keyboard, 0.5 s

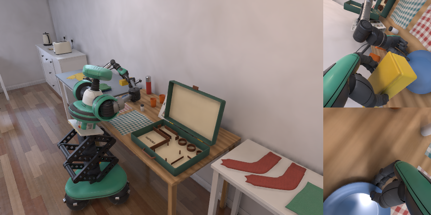R -300 953 1988, -36 82 45, 52 57 -64, 8, tips 15 35 124, 23 59 126, 6 58 125, -10 40 66, -22 39 60. L -368 787 2107, 41 90 11, -59 18 79, 55, tips 16 -11 125, 24 -81 126, 6 -82 125, -10 -42 56, -22 -42 51. Base. Camera 973, 0 47 88, 100 1 0

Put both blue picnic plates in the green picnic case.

R> x8 thumb 2 12 -5 index -1 -6 -2 middle 0 -5 -3 ring 0 0 -2 little 0 0 -2 L> x15 thumb -1 0 0 index 1 -1 0 ring 0 -1 -1
